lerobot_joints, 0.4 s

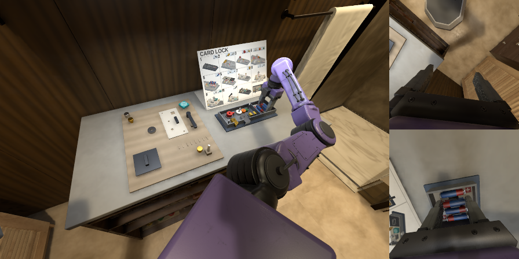R joints 120 120 81 71 -65 -127 -64, 161 -781 38, 0 0 -100, -86 51 0, 53. L joints 148 49 57 115 93 109 -161, 408 191 228, 0 0 -100, 0 100 0, 94. Torso joints 697. Base. Head -53 49. Camera 97 -61 550, 39 -52 -76, -80 -60 0
{"right_j1.pos": 120.5, "right_j2.pos": 120.0, "right_j3.pos": 81.1, "right_j4.pos": 71.2, "right_j5.pos": -65.2, "right_j6.pos": -127.1, "right_j7.pos": -63.7, "right_grip.pos": 57, "left_j1.pos": 148.3, "left_j2.pos": 49.0, "left_j3.pos": 56.6, "left_j4.pos": 114.7, "left_j5.pos": 92.7, "left_j6.pos": 108.8, "left_j7.pos": -160.5, "left_grip.pos": 100, "t1.pos": 696.9, "forward.pos": 0.0, "left.pos": 0.0, "turn_left.pos": 0.0, "pan.pos": -52.9, "tilt.pos": 49.4}

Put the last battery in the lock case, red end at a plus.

{"right_j1.pos": 120.7, "right_j2.pos": 119.6, "right_j3.pos": 83.3, "right_j4.pos": 71.6, "right_j5.pos": -63.6, "right_j6.pos": -130.9, "right_j7.pos": -61.3, "right_grip.pos": 56, "left_j1.pos": 148.4, "left_j2.pos": 49.2, "left_j3.pos": 56.5, "left_j4.pos": 114.7, "left_j5.pos": 92.6, "left_j6.pos": 108.8, "left_j7.pos": -160.6, "left_grip.pos": 100, "t1.pos": 697.1, "forward.pos": 0.0, "left.pos": 0.0, "turn_left.pos": 0.0, "pan.pos": -52.9, "tilt.pos": 49.4}
